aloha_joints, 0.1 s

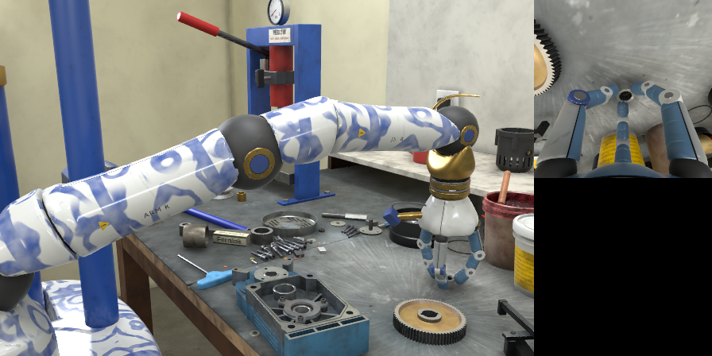R joints -76 64 9 31 -4 79 -36, 180 659 21, -5 11 -99, -43 89 12, 23, tips 0 -15 146, 18 11 147, -19 11 147. Torso joints 453. Camera 691 -1 393, -83 51 -25, 52 85 -1
[-1.322, 1.126, 0.157, 0.547, -0.071, 1.375, -0.628, 0.16, 0.000, -0.015, 0.146, 0.018, 0.011, 0.147, -0.019, 0.011, 0.147, 0.453]

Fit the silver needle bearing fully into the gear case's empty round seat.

[-1.324, 1.128, 0.157, 0.521, -0.072, 1.398, -0.628, 0.06, 0.000, -0.010, 0.144, 0.010, 0.007, 0.143, -0.011, 0.007, 0.143, 0.453]
